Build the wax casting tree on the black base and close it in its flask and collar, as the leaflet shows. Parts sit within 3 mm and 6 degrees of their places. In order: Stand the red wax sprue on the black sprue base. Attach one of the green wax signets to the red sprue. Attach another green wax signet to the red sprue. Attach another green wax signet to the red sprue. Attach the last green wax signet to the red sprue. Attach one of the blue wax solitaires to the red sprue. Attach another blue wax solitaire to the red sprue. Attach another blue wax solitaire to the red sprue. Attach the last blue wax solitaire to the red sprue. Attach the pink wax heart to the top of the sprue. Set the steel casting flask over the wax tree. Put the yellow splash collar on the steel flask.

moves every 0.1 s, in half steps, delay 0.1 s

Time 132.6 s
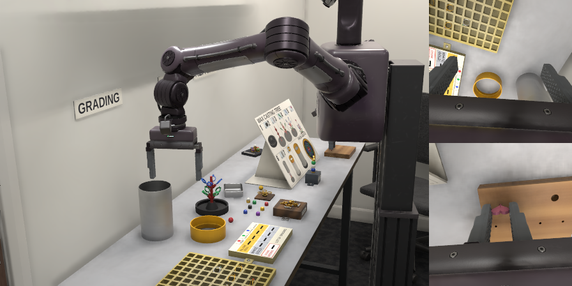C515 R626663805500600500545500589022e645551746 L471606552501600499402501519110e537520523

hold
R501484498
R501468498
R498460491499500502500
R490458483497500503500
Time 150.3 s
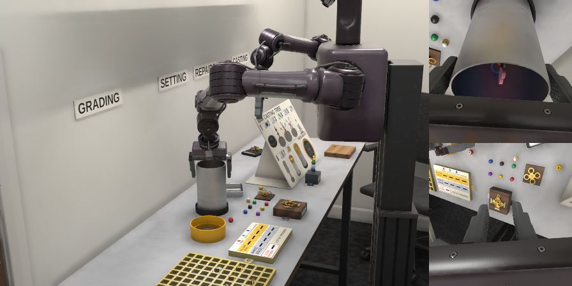C515 R533598689491589456520545587030e602546759 L491641655503594534400500508110e507547564

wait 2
L501496496
L501480496
L501462496
L501440496
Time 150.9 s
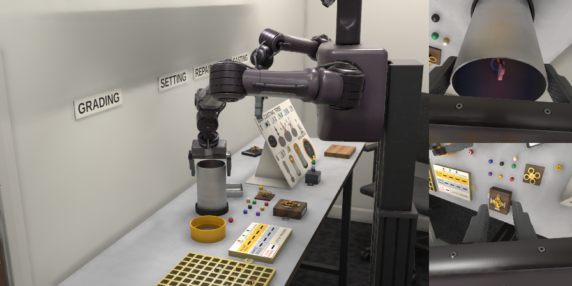C515 R533598689491589456520545587030e602546759 L491639655503594534400500508110e507546564

L500426494500500500460
L495432474498500499460
L487452444496502501460
L475482412493502502500
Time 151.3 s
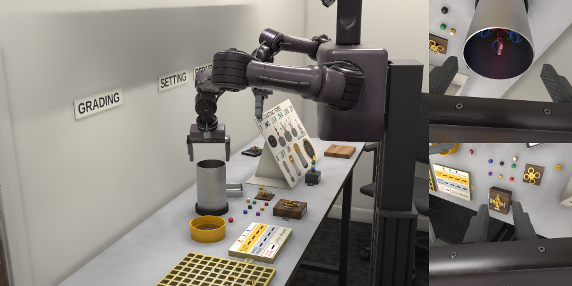C515 R534598689491589456520545587030e602546759 L490624651502594533400500508106e508539560

L467516387489504501460
L469550383487504501460
L472572394489504501460
L472584399489506501460e507520477
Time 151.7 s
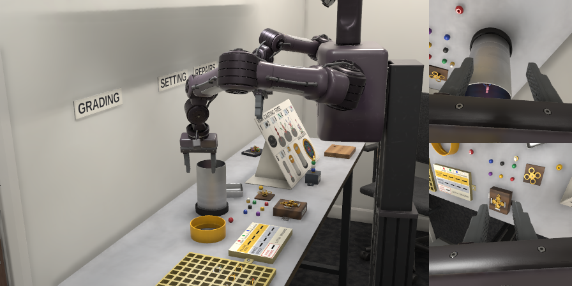C515 R533598688491589456520545587030e602546759 L483630628502597526401500511070e512538547

L471586403487506501460e502522484
L475580418489504501470e498530491
L482572437493502502500e497532495
L489556464e495522503
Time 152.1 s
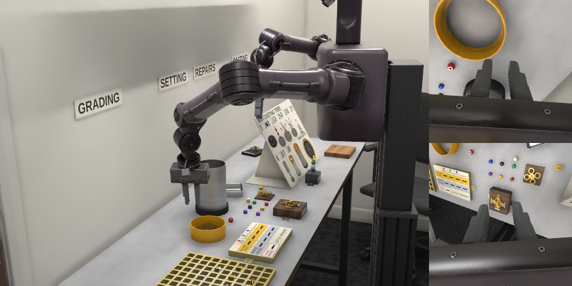C515 R533598688491589456520545587030e602546759 L477649609503598518401500514020e513544542

L497538487e494518513
L502518499e495510509
L502502501e497506503
hold
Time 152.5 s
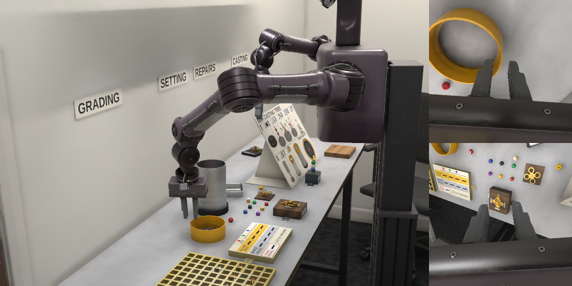C515 R533598688491589456520545587030e602546759 L476656606502598518401500515020e513548543

hold
L502500499
hold
L502498501
hold
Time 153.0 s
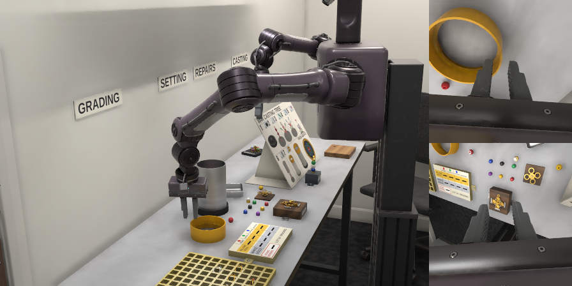C515 R533598688491589456520545587030e602545759 L476656606502598518401500514020e513548543

hold
hold
L500516500498500499500
L500536500
L502544501
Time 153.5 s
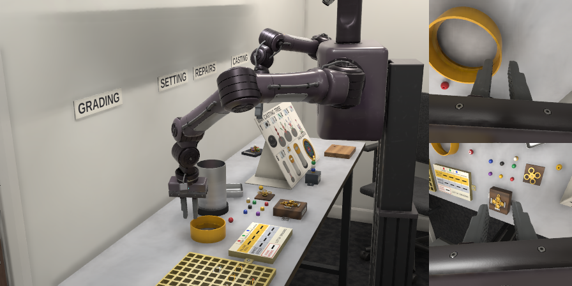C515 R534598688491589456520545587030e602545759 L476658606503598517401500514020e512548544

L502540499
L502522499
hold
hold
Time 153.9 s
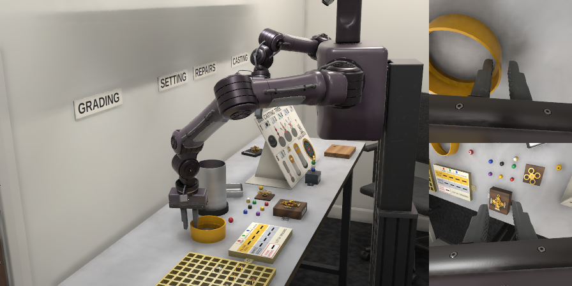C515 R533598689491589456520545587030e602545759 L476666607503599517401500514020e511553546

L502498499500500500480
hold
L502500499
hold
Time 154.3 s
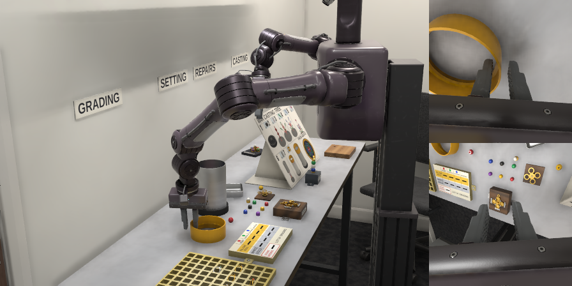C515 R533598688491589456520545587030e602545759 L476666607503599517401500514020e511553546

hold
hold
hold
hold
L502480499
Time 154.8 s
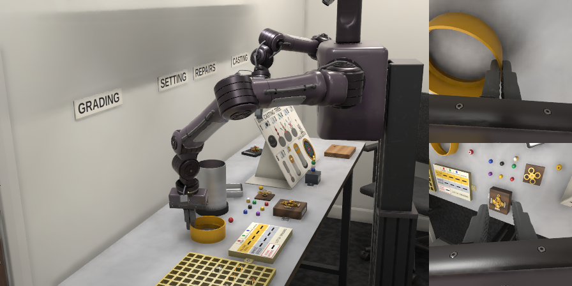C515 R533598688491589456520545587030e602545759 L476666607503599517401500514002e511553546

L501462498
L499444502
L500428506
L497408518
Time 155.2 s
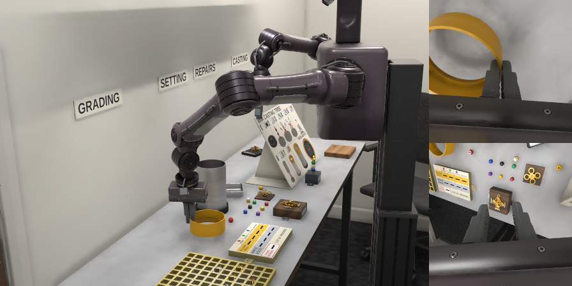C515 R533598688491589456520545587030e602545759 L476659607503599517401500514002e512549544

L498396531
L500390544
L504392553
L509400565500502500500e494452542
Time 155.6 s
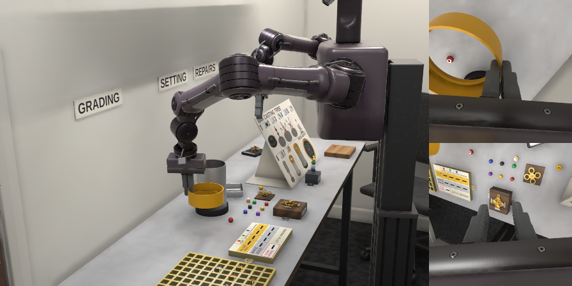C515 R533598688491589456520545587030e602545759 L475637613502599517401500514002e513539545

L512408576e493454554
L513420587e489464568
L515436596e488474580
L512464605e487488590
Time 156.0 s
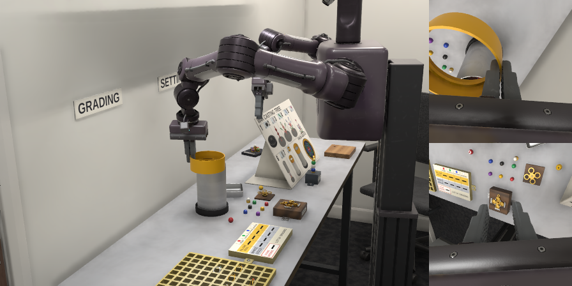C515 R533598688491589456520545587030e602545759 L477616630502599517401500515002e512529555

L507490606e489500599
L504518582
L500536552
L500538521
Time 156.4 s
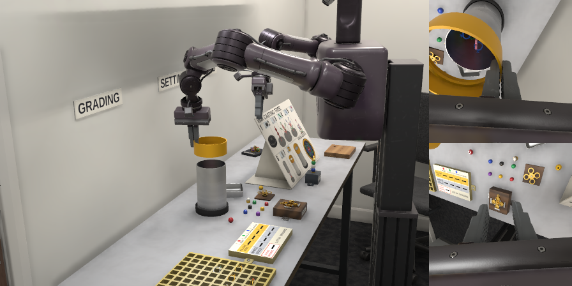C515 R533598689491589456520545587030e602545759 L478614652503599516401500515002e509528575

L502528501
L502514494
L501504496
hold
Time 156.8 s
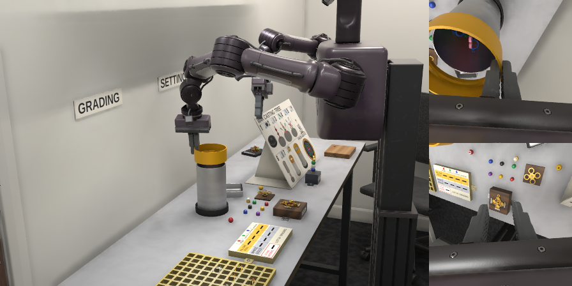C515 R533598688491589456520545587030e602545759 L478620655503599517401500515002e508532578

hold
L502504499
L505508497
L505510497501500498500
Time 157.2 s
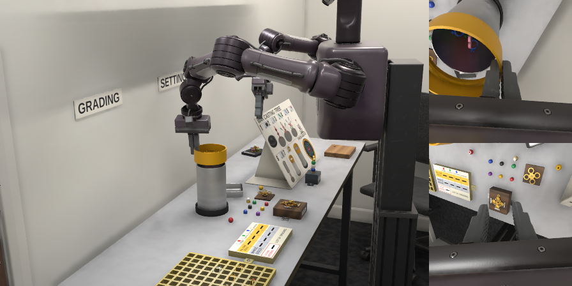C515 R534598689491589456520545587030e602545759 L478621656502599517401500515002e508532578

L504510499
L502510499
L502510499
L502510499
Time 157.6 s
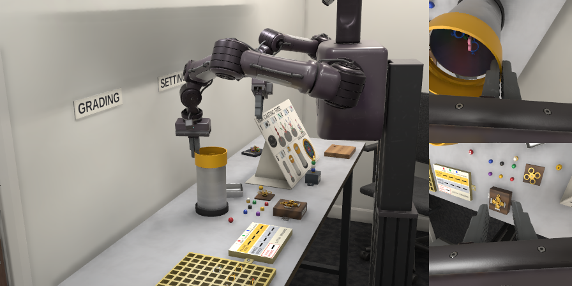C515 R533598689491589456520545587030e602545759 L478623656503599517401501515002e508534578

L503512497
L503512497
L503510497502500501518
hold
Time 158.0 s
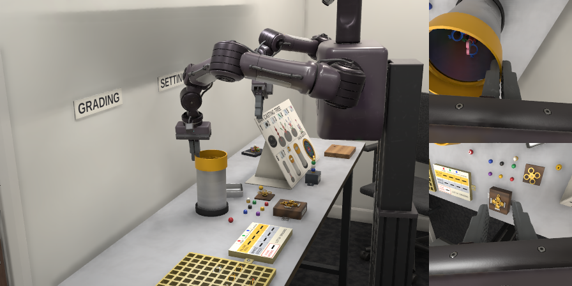C515 R533598689491589456520545587030e602545759 L479626656503599517401501515002e508535579

hold
hold
L501500498
hold
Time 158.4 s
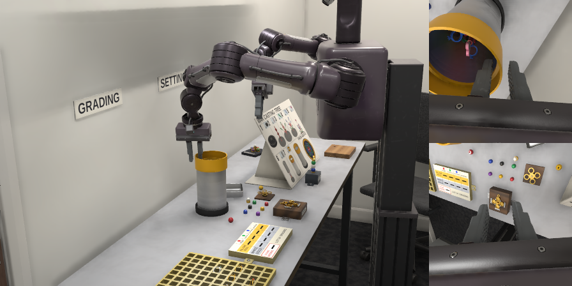C515 R533598689491589456520545587030e602545759 L479627656503598518401500515020e507536578

hold
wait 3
L502498494
hold
hold
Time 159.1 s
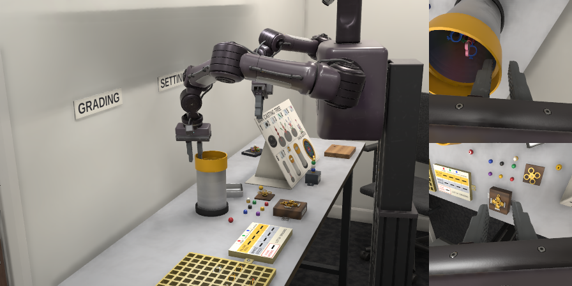C515 R533598689491589456520545587030e602545759 L478627656503598518401500515020e507536578

L503498497
hold
L502496499
L502482499
L503466497
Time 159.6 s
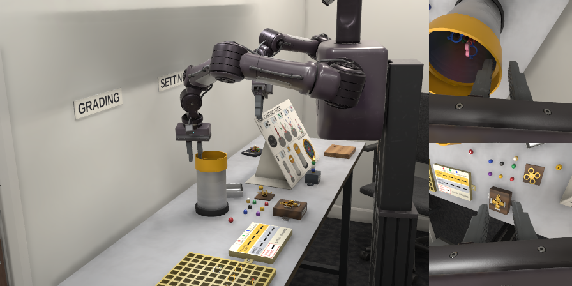C515 R533598689491589456520545587030e602545759 L479627655503598518401500515020e507536578

L505454495
L508446494
L512440493
L517438492
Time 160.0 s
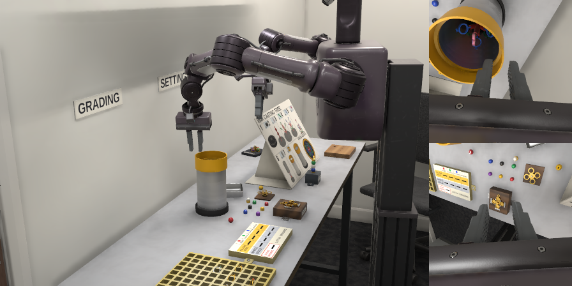C515 R533598689491589456520545587030e602545759 L479616655503598518401500515020e509531576

L515446492
L510462493
L507480496
hold
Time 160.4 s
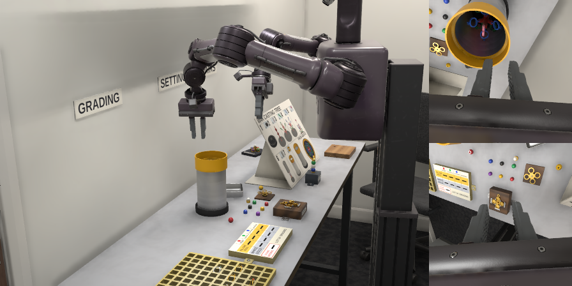C515 R534598689491589456520545587030e602545759 L482606654503598518401500515020e511525574

hold
hold
hold
hold
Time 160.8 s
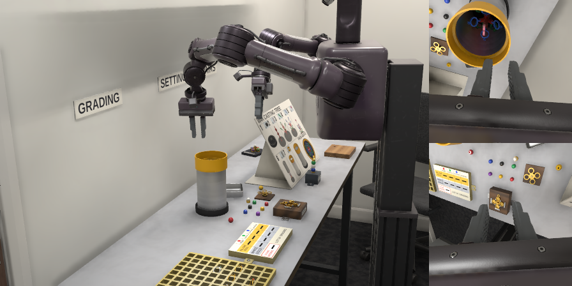C515 R533598689491589456520545587030e602545759 L482606654503598518401500515020e511525574

hold
hold
hold
hold
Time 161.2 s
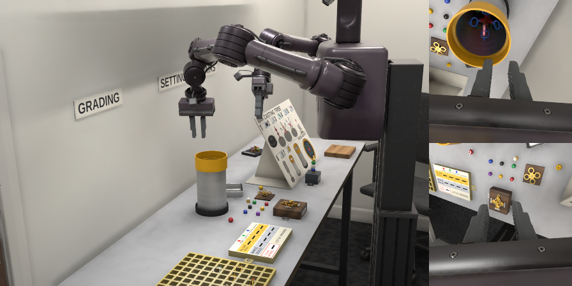C515 R533598689491589456520545587030e602545759 L482606654503598518401500515020e511525574

hold
hold
hold
hold
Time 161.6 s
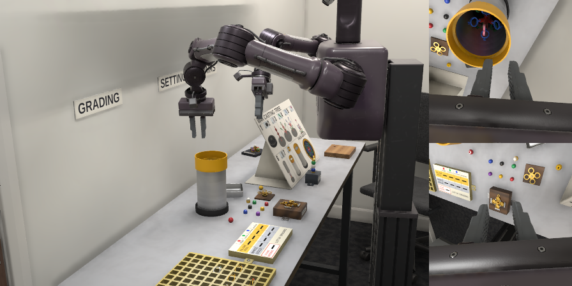C515 R533598689491589456520545587030e602545759 L482606654503598518401500515020e511525574

done
